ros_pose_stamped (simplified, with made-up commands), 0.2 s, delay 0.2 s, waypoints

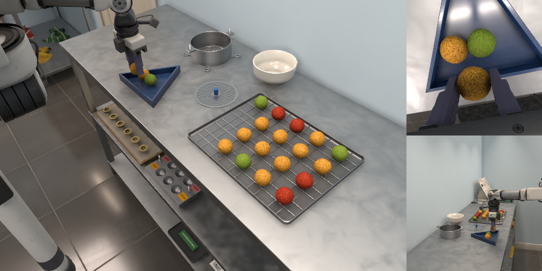R 623 150 918, 0 0 -100, -13 -99 0, 38. Base. Camera 116 -661 1495, 50 52 -69, 68 -73 -6
pose: {position: {x: 0.6231, y: 0.1500, z: 0.9185}, orientation: {x: -0.998, y: 0.067, z: -0.001, w: 0.002}}
gripper: {position: 0.0378}
base: {forward: 0.0000, left: 0.0000, turn_left: 0.000}

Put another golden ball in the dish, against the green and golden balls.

pose: {position: {x: 0.6227, y: 0.1531, z: 0.9130}, orientation: {x: -0.998, y: 0.066, z: -0.005, w: 0.004}}
gripper: {position: 0.0345}
base: {forward: -0.0005, left: 0.0005, turn_left: 0.000}
